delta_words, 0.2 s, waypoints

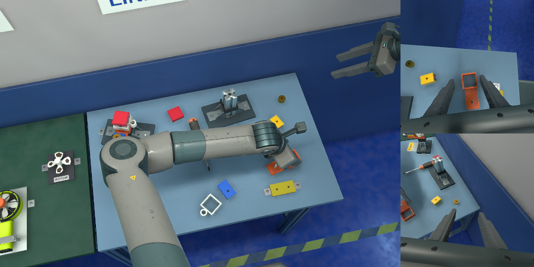R 393 926 664, -59 77 25, 39 0 92, 56. L 247 1050 436, 45 87 21, 44 -1 -90, 64. Base. Camera 1123, -3 90 43, 100 3 0

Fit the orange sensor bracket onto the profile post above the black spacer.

R left 1 L right 12 down 20 near 1 tipaway 0 B500500500
